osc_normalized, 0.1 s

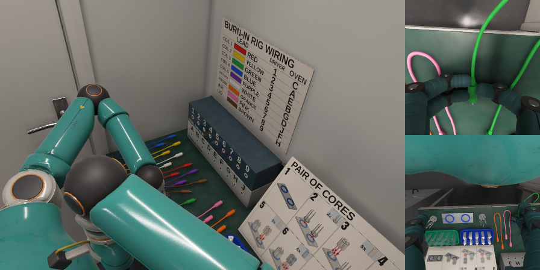R 197 -63 326, 1 0 -100, 0 100 0, 126, tips 0 -75 146, 12 74 147, -12 74 147. L 388 184 -1, 14 -4 -99, 2 100 -4, 5, tips 0 12 128, 12 -9 129, -12 -10 130. Base. Camera 169 -317 840, 43 63 -64, 85 -52 6

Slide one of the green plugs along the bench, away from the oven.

[0.000, 0.000, 0.000, 0.000, 0.000, 0.000, -1.00, 0.000, 0.000, 0.000, 0.000, 0.000, 0.000, 0.000, 0.000, 0.000, 0.000, 0.000, 0.000, 0.000, 0.000, 0.000, 0.93, 0.000, 0.056, 0.025, 0.000, -0.050, 0.019, 0.000, -0.050, 0.019, 0.000, 0.000, 0.000]
